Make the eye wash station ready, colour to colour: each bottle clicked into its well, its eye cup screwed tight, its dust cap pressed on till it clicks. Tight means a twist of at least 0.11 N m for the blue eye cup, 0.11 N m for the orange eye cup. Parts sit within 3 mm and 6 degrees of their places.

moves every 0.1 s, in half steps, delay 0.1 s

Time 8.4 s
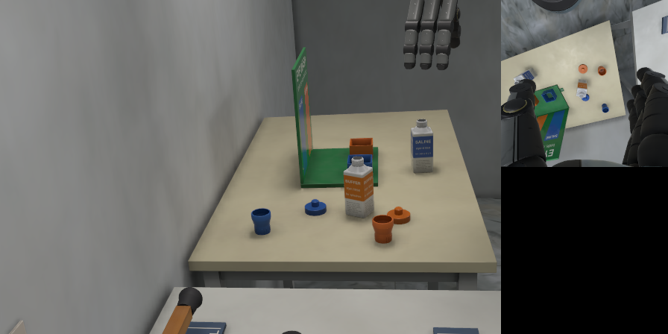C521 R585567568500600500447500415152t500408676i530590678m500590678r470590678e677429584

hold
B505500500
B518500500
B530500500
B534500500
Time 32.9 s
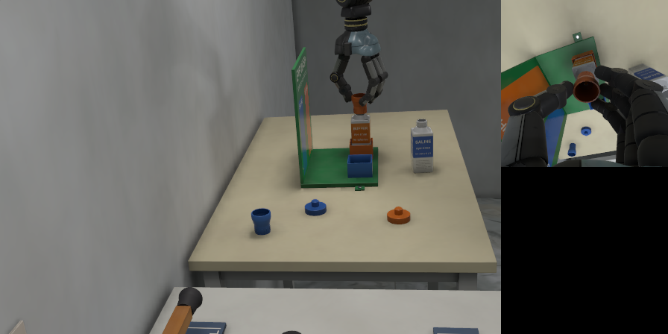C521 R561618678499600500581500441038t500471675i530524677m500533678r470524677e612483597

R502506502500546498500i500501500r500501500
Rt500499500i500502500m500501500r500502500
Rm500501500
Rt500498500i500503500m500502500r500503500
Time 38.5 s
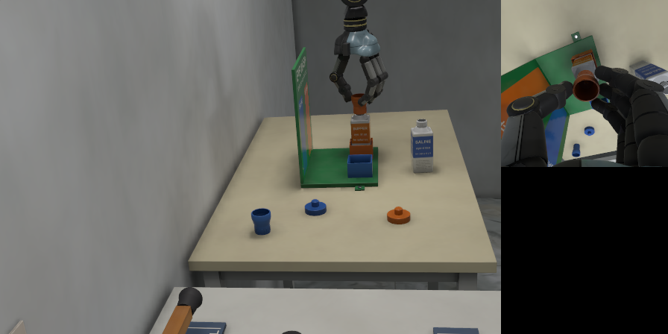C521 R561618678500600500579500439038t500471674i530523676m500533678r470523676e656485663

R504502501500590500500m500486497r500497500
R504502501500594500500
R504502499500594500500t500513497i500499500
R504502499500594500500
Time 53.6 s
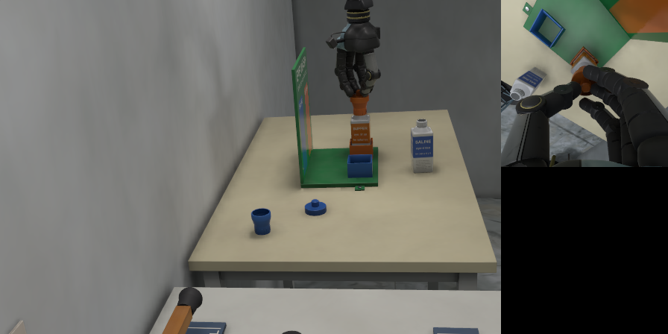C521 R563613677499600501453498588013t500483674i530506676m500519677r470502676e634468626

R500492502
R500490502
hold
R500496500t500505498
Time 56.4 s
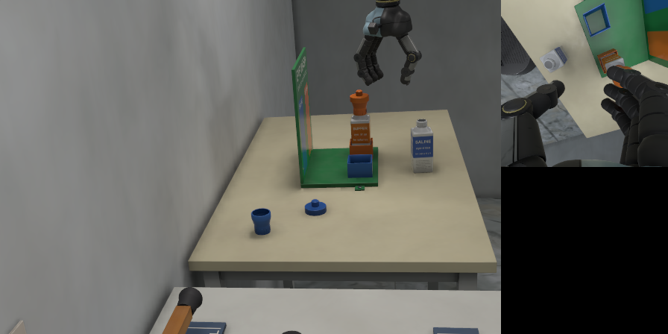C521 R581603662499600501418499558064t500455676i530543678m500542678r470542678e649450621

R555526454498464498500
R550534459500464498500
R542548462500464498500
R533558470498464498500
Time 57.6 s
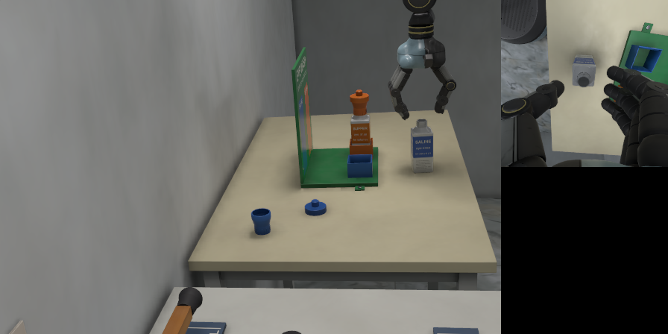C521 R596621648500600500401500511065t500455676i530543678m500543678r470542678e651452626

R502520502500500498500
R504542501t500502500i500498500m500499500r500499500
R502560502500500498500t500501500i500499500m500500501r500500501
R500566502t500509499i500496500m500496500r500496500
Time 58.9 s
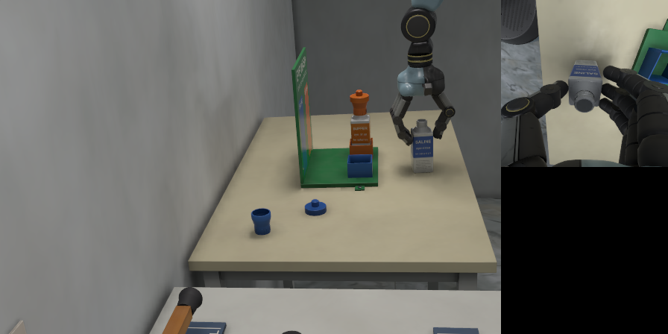C521 R597638648502600500401502511051t500461676i530536678m500536678r470536678e640464630

Rt500509498i500499499m500498499r500499499
Rt500523494i500493498m500492498r500493498
Rt500533488i500485496m500484496r500485496
Rt500531488i500484496m500482495r500484496
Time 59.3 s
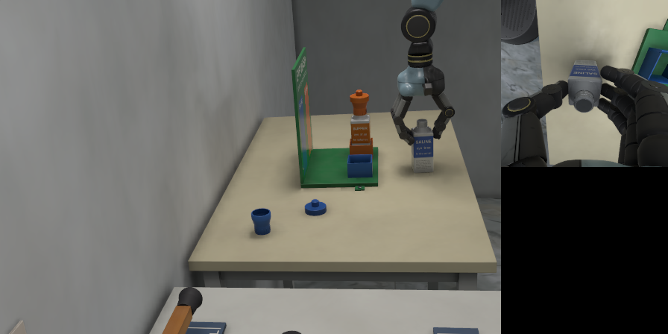C521 R597638648502600500401502511045t500466675i530533677m500534678r470533677e640464630

R500496500t500532487i500481495m500478494r500481495
R498480500t500531488
R492462499500502502500
R469446497500504502500
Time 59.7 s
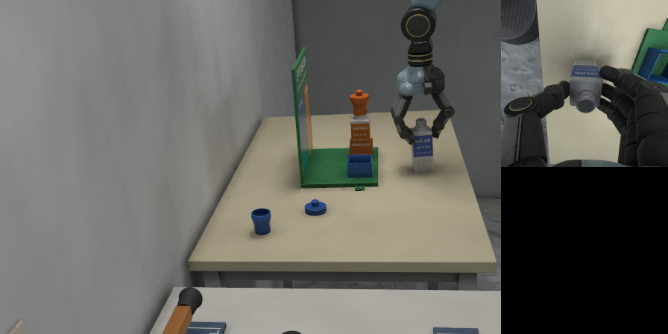C521 R596637648502600500401502511042t500468674i530531677m500534678r470532677e641463629

R444436495
R422438495498504500500
R411448493
R408458494500504500500
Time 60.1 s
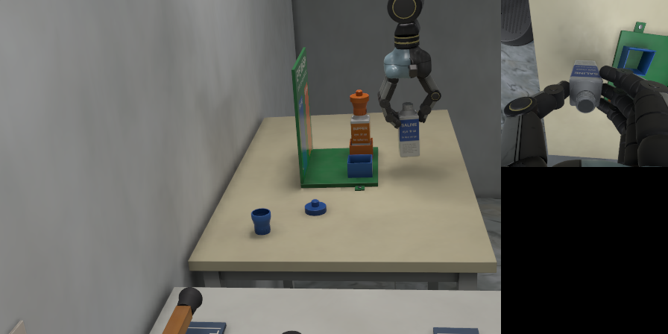C521 R585625648501600500401501514042t500468674i530531677m500533678r470532677e643458625

R403466492500504502500
R405480492500504502500
R411494493500504502500
R438514497
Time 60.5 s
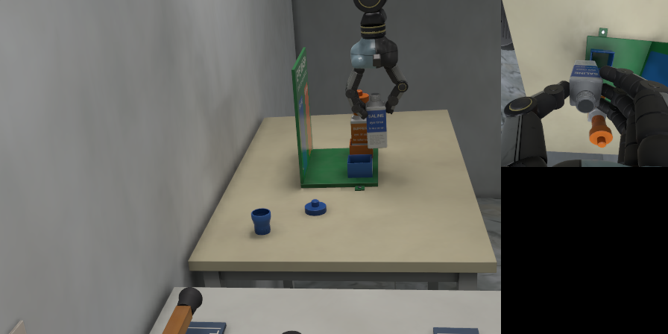C521 R565618646501600500401501517042t500468674i530531677m500533678r470532677e637461622

R467524498500502502500
R492518499
R498506500
hold
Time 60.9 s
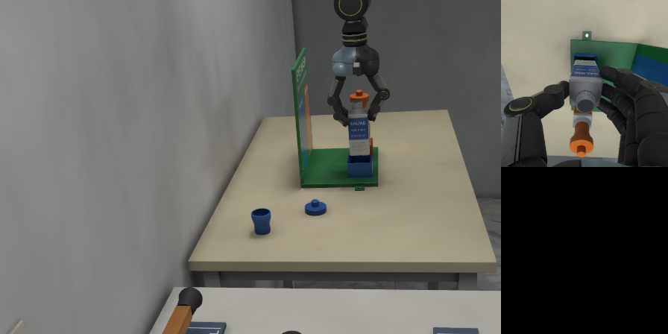C521 R556622646501600500402501518043t500468674i530531677m500534678r470532677e631468622

hold
R502506500
R502516500
R500524500
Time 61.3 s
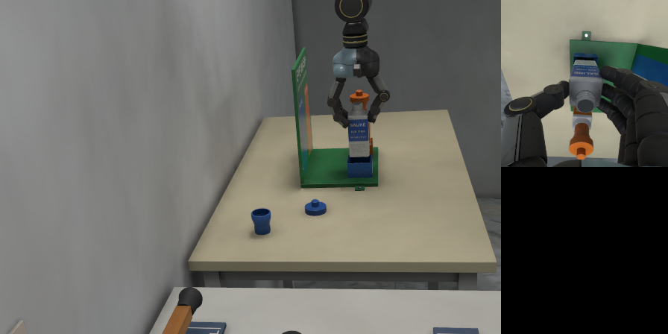C521 R556623646500600500402500518043t500467675i530531677m500534678r470532677e631468622

R500526500
R500530500
R500534500
R500534500
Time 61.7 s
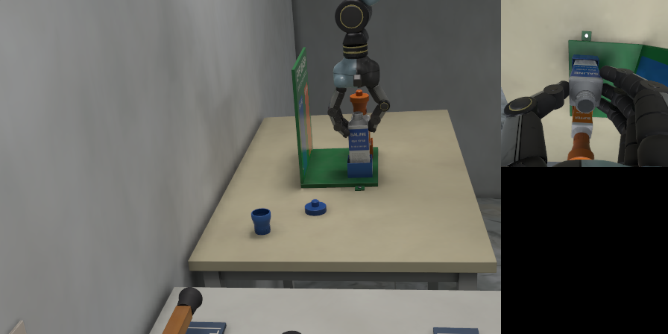C521 R556629646500600500402500518043t500467675i530531677m500534678r470532677e629472623

R502534500
R502526500
R502520500
R504520499
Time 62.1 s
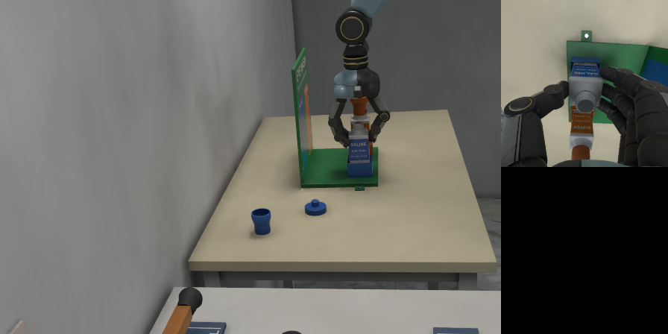C521 R556635646500600500402500518043t500467675i530531677m500534678r470532677e626477623

R504528499
R504534499t500533487i500483495m500480495r500482495
R504538499
R504538499
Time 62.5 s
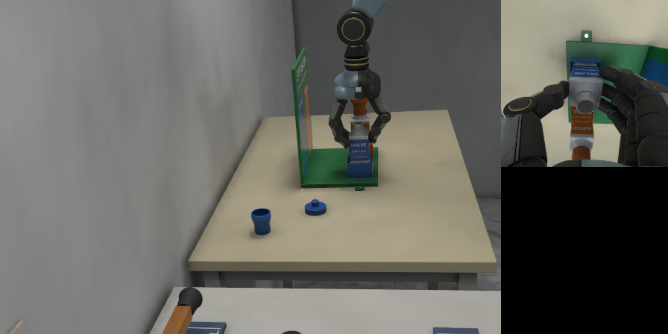C521 R556636646499600500402499518043t500467674i530531677m500534678r470532677e626477623

R504538499
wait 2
R502526500
R502514500
R500502502
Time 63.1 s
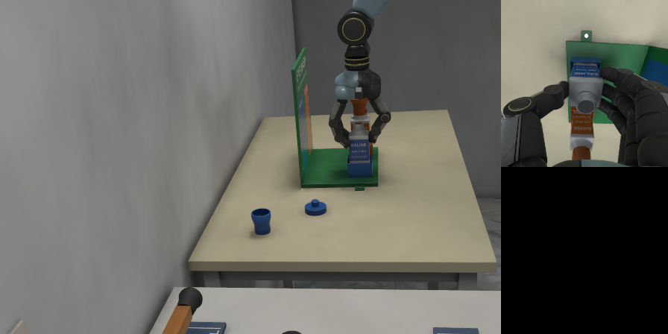C521 R556636646499600500402499518043t500468674i530532677m500534678r470532677e626477623

R500494502
R500492502
hold
hold
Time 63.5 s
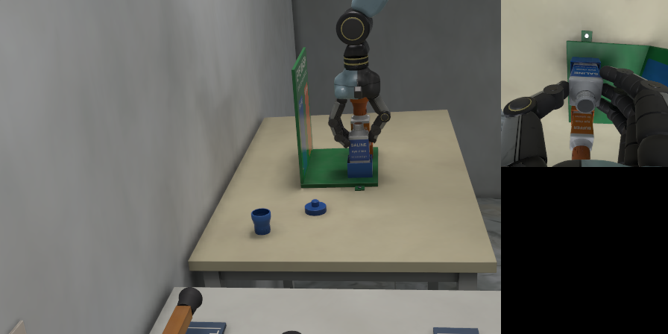C521 R556635646500600500402500518044t500467674i530532677m500534678r470532677e626476623

R500494500t500517495i500491498m500490498r500491498
Rt500500499i500499500m500499500r500499500
Rt500499500i500501500m500501500r500501500
R500496502
Rt500501500i500501500m500501500r500501500
Rt500500499i500501500m500501500r500501500
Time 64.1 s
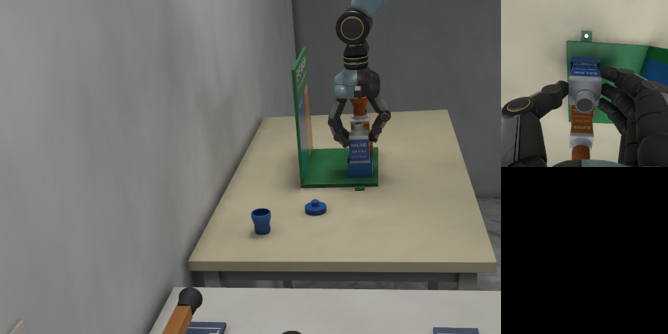C521 R556635646500600500402500518048t500464675i530533678m500535678r470534678e626476623

Rt500498500i500503500m500503500r500503500
hold
Rt500498500m500502500
hold
R500490500t500496501i500503500m500502500r500503500
R500470500
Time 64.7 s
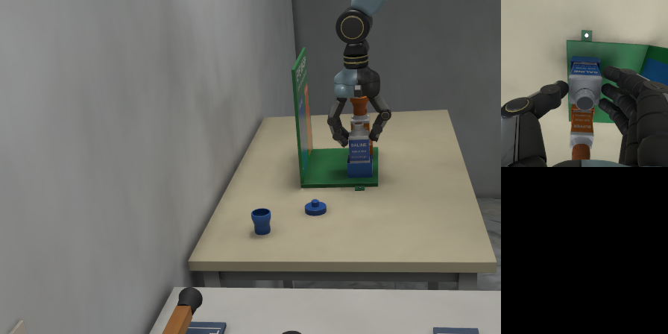C521 R556635646500600500402500518053t500462675i530537678m500538678r470537678e626476623

R501446492500494500500t500497501
R502426479500484500500i500502500
R502434455500474500500
R499458427500466500500t500499500r500501500
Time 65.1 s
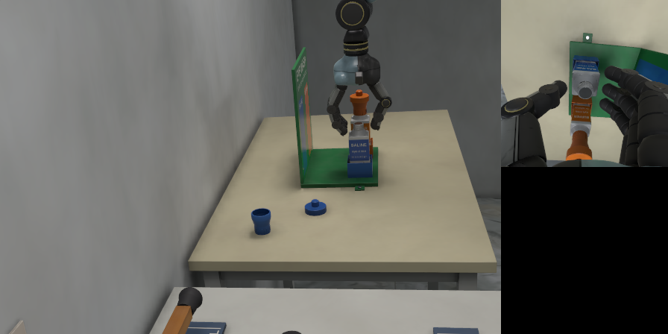C521 R556624644500600500401500513057t500459676i530539678m500540678r470539678e631469621

R486486409500464498500
R466500410500464498500t500499500e481506473
R447508418500464500500e470522479
R435510428500464500500
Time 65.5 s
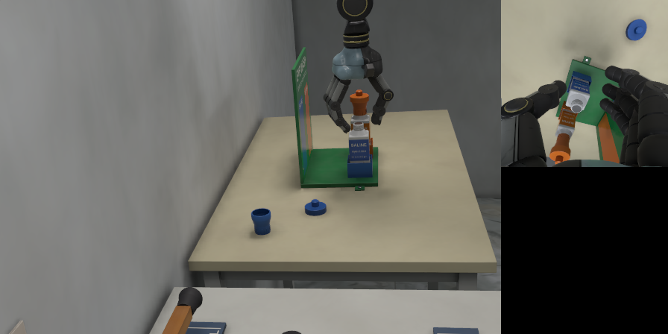C521 R553619626500600500401500487058t500458676i530540678m500540678r470540678e630465615

R426510434500464500500
R422512438500464500500
R419512443500464500500
R417512445500464502500
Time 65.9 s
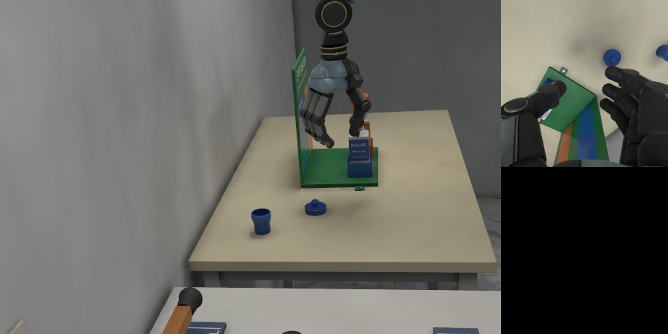C521 R537621612501600500408501460058t500458676i530540678m500540678r470540678e622473610

R415512446498464502500
R415512446498464502500
R418514447500464502500
R417516445500464502500
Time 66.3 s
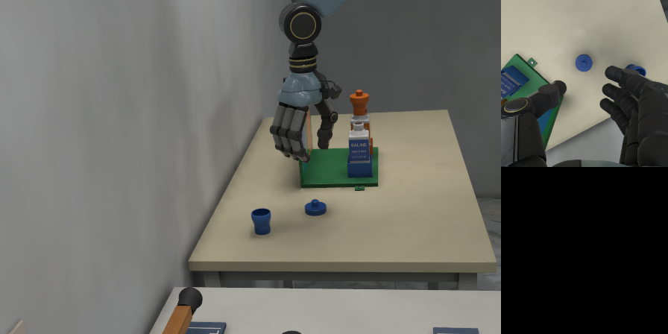C521 R519624600501600500423500437058t500458676i530540678m500540678r470540678e612487606

R417522445500464502500
R420532449500464502500
R427542454500466502500
R436554458500466502500
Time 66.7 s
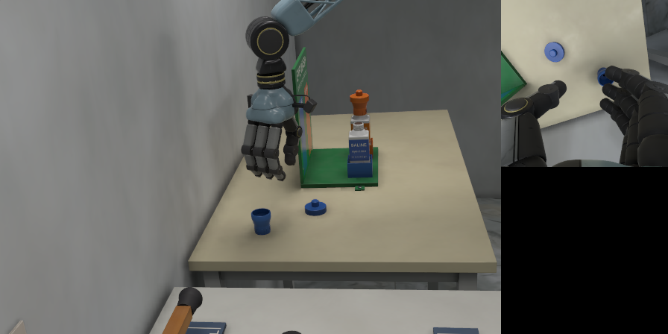C521 R501629588501600500443500418058t500458676i530540678m500540678r470540678e603506598

R452558470500470502500
R473556484500476502500
R489538494501484504500
R498518498
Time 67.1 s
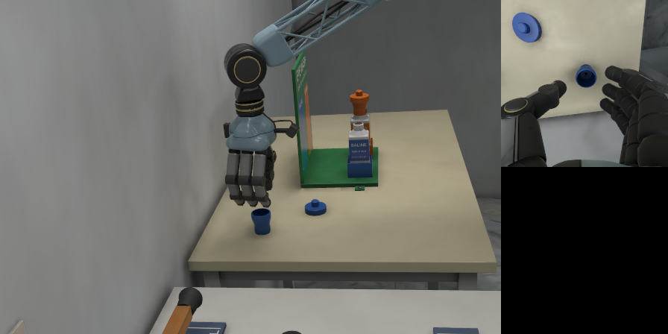C521 R490640581501600500463500407058t500458676i530540678m500540678r470540678e597529590

R500502500
hold
hold
R502510500502500500500
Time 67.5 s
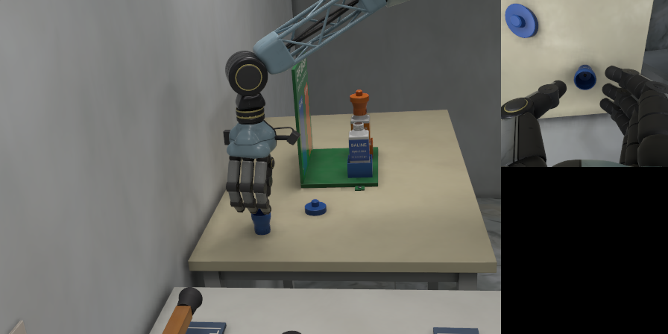C521 R490643581500600500466500406058t500458676i530540678m500540678r470540678e597530589

R502522498504500497500t500502500i500499500m500498500r500499500
R499532496506500497500t500504500i500496500m500496500r500496500
R500536498506500499500t500503500i500499500m500498500r500499500
R500530500504500499500t500501500
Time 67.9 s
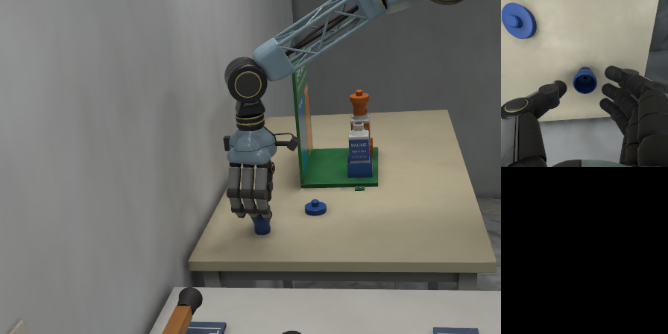C521 R490647581501600503466503406056t500459676i530539678m500538678r470539678e596535587

R502524500t500502500i500498500m500498500r500498500
R500512500t500504499i500498500r500498500
Rt500501500i500499500r500499500
R500500500t500501500
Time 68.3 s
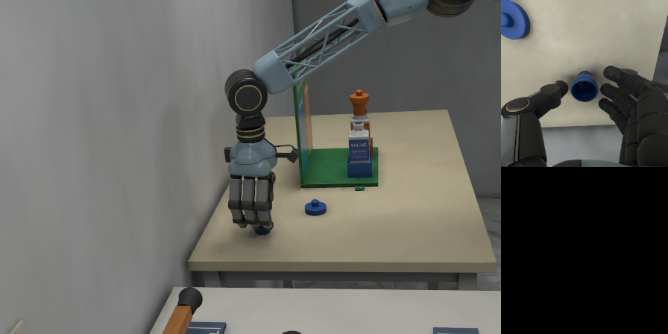C521 R490652581502600504466505406051t500462676i530537678m500536678r470537678e596539585

Rt500504500i500498500m500498500r500498500
Rt500501500i500499500r500499500
Rt500504500i500496500m500495500r500496500
Rt500506500i500493500m500493500r500493500
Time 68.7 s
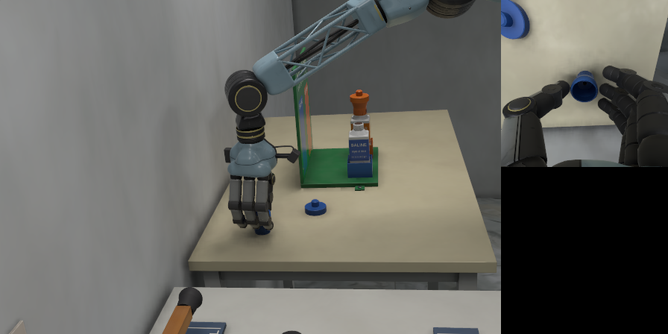C521 R490652581502600504466505406047t500464676i530536678m500535678r470536678e596540585

Rt500509500i500490500m500490500r500490500
Rt500503500i500489500m500498500r500489500
Rt500501500i500501500m500498499r500501500
Rt500504499i500503500m500496499r500503500
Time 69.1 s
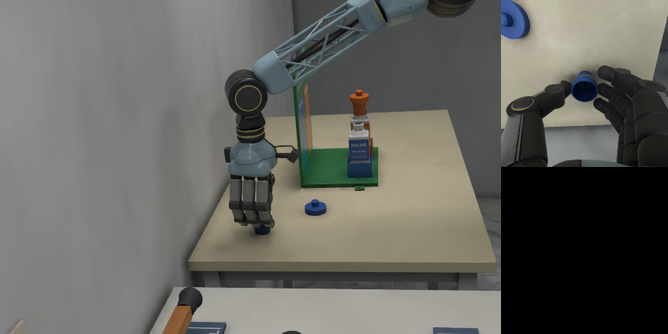C521 R490652581502600504466505406040t500468676i530527678m500531679r470526678e596540585

Rt500508497i500502499m500493498r500502499
Rt500510497i500498499r500498499
R502496502i500497499m500491498r500497499
R502480502500496500500
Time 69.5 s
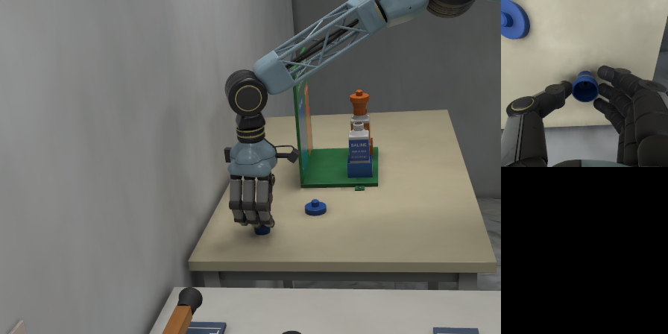C521 R490652581502600504466505406039t500470675i530528677m500532679r470528677e596540585

R505460505500490500500
R519436513500478500500i500499500m500489497r500499500e512422545
R536424522498470500500
R551422536498466500500
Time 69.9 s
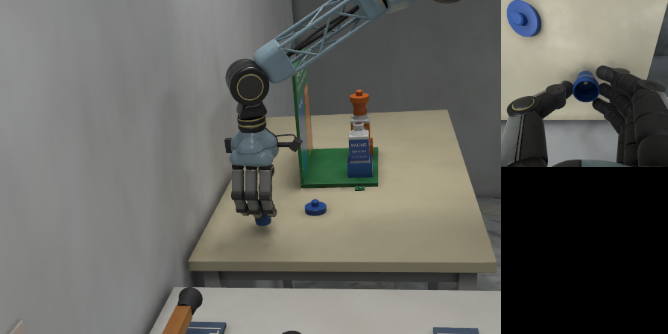C521 R492645582501600505474505404038t500471675i530526677m500532679r470526677e597530589

R564430542498464500500
R571440545498464498500
R575444548498464498500
R578450551500464498500
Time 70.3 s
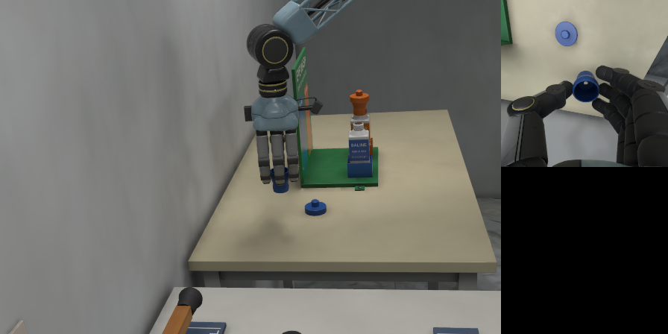C521 R505630590499600504500504400038t500471675i530526677m500532679r470525677e605504604

R580456553500464498500
R580458553498462498500
R579458555497462496500
R578458553497464496500
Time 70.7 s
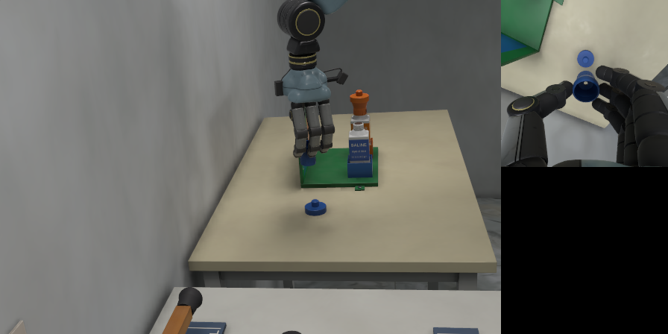C521 R522620601498600503528504404038t500471675i530526677m500532679r470525677e618486618

R578460553500464498500
R579460555500464498500e569452559
R577460558497464496500
R572464565497464496500
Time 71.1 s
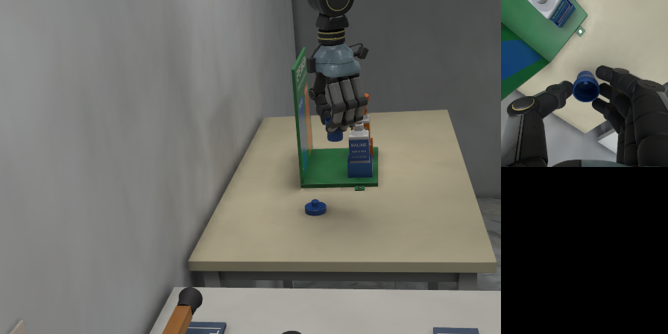C521 R539611612498600502553503415038t500471675i530526677m500532679r470525677e632473630

R567466570500464498500
R556470578500464498500
R542480588498464498500
R520502594497464496500
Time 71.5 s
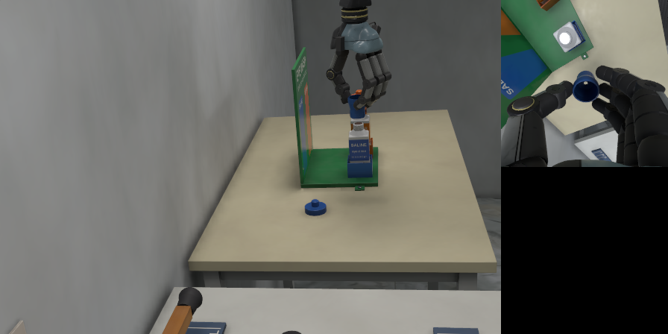C521 R553603627498600501574502433038t500471675i530526677m500532679r470525677e647466641

R505524586499466496500e522552565
R496540558500474498500e505556552
R497544529500480500500e495542529
R499528506
